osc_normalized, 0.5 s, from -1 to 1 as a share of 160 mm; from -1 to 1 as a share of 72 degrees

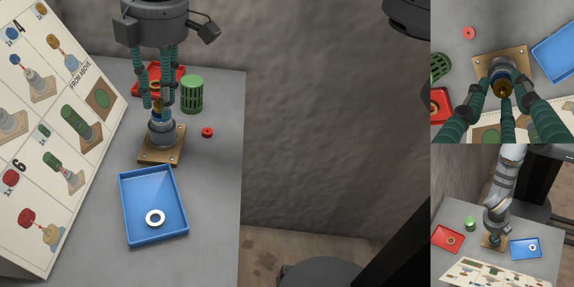R 558 -119 113, 0 0 -100, -49 87 0, 38. Base. Camera 438 353 485, 2 -71 -70, -99 -9 7

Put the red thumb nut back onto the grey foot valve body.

[0.002, 0.002, 0.122, 0.000, 0.000, 0.000, 0.41, 0.000, 0.000, 0.000]
